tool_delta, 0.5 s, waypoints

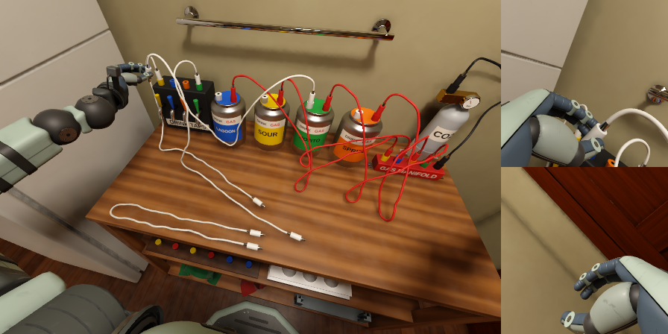R 644 283 227, 36 -15 92, 92 -9 -38, 26, tips 12 20 104, 20 59 105, 5 58 105, -8 34 55. L -290 274 573, 63 21 75, 73 19 -66, 10, tips 13 -28 104, 20 -50 105, 6 -51 104, -8 -36 47. Base. Head 13 50. Camera 583, 0 77 64, 100 0 0

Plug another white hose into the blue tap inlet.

R500501500500499500501t500500500i500500500r500500500 L474449523520515479490t504480491i498511496m499509496r500500500 B500500500 E499500
